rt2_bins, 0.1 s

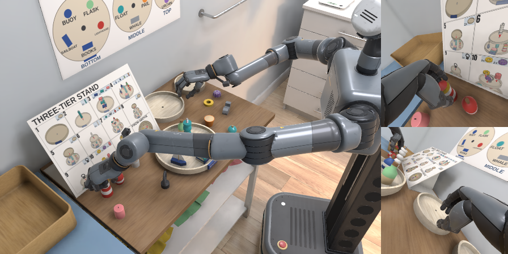R 671 -137 66, 45 18 -88, 81 34 48, 24, tips 17 27 124, 25 67 124, 6 67 125, -13 40 67. L 825 374 60, 11 -18 -98, -86 -51 0, 42, tips 16 -17 124, 26 -76 124, 6 -76 125, -13 -40 66. Base. Camera 393 1018 970, 16 -72 -68, -98 -21 0

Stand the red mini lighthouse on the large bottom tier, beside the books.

0 128 128 128 128 128 128 192 128 128 128 128 128 128 128 128 128 128 128 128 128 128 128 128 128 128 143 128 128 128 128 128 128 128 128 128 128 128 128 128 128 128
